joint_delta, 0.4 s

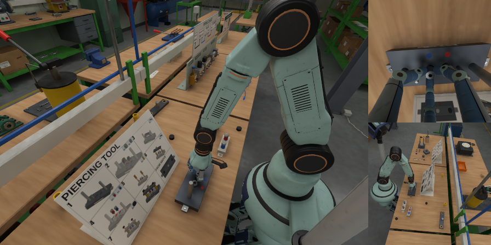R joints -9 18 142 2 13 -48, 289 53 49, 0 2 -100, 57 82 2, 15, tips 0 -14 146, 14 8 147, -13 8 146. Torso joints 302. Base. Camera 212 471 704, 26 -71 -66, -93 -37 4

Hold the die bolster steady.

R500521501503477498485t500512494i484489490m517491491 B500500500
